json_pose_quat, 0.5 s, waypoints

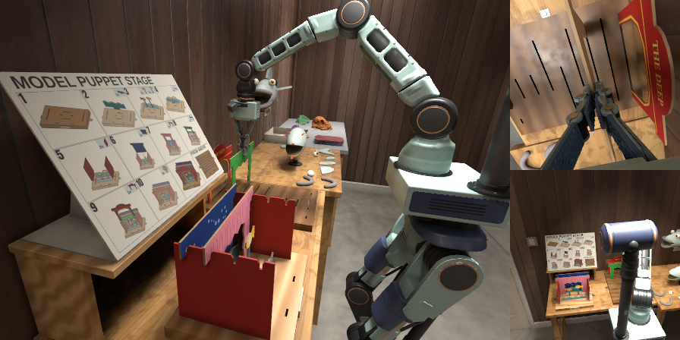R 601 -75 180, 3 0 -100, 100 0 3, 3. Base. Camera 302 857 448, 25 -91 -33, -96 -27 3
{"arm": {"position": [0.601, -0.075, 0.180], "rotation": [0.011, 0.708, 0.706, 0.012], "gripper": 0.003}, "base": [0.000, 0.000, 0.000]}

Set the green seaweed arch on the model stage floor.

{"arm": {"position": [0.537, 0.043, 0.301], "rotation": [0.010, 0.708, 0.706, 0.009], "gripper": 0.000}}
